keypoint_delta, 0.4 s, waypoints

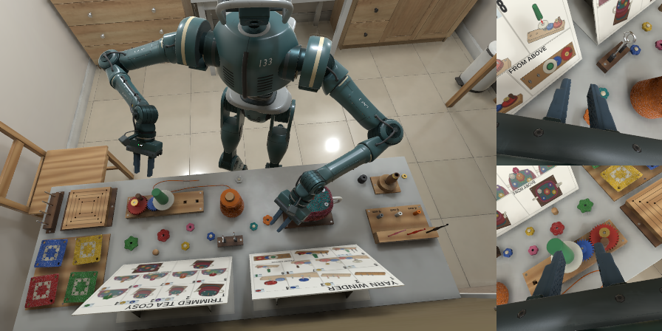R -395 832 389, -21 72 -66, -96 -1 29, 40. L 80 899 209, -50 73 -46, -67 2 74, 24. Base. Camera 1052, -2 90 44, 100 2 0

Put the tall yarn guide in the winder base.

R495497502503498500503499499 L445562447487504581450504561 B500500500
